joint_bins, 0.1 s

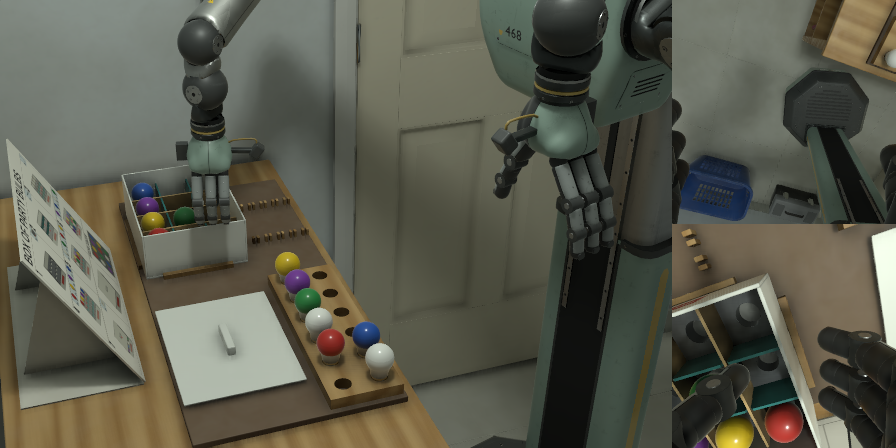R joints 88 63 -113 95 -65 -3 60, 487 -416 140, 0 1 -100, 48 88 1, 47, tips 0 -33 145, 23 31 146, 0 32 146, -23 31 146. L joints 151 55 -130 130 -81 32 -115, 396 295 447, 0 0 -100, 0 -100 0, 126, tips 0 76 145, 23 -74 147, 0 -74 147, -23 -74 147. Torso joints 872. Base. Camera 1145 987 1014, -47 -72 -51, -84 55 0

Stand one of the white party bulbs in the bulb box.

126 122 129 136 127 123 147 93 128 128 128 128 128 128 128 128 128 128 128 128 128 128 128 128 128 127 128 255 128 128 128 128 128 128 128 128 128 128 128 128 129 128 128 128
